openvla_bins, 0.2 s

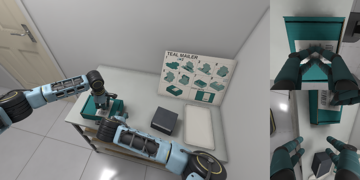R -65 169 674, 11 16 98, 17 -98 14, 59, tips 18 -38 131, 19 38 131, -19 37 131, -19 -37 131. L -179 93 788, 1 63 78, -20 76 -62, 0, tips 19 7 131, 19 -4 130, -19 -5 130, -19 6 131. Base. Camera 1548, -1 -63 -78

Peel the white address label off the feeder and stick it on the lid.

128 128 128 128 128 128 136 128 128 128 128 128 128 128 128 128 128 128 128 128 128 127 128 128 128 0 128 128 128 128 128 128 128 128 128 128 129 127 128 128 128
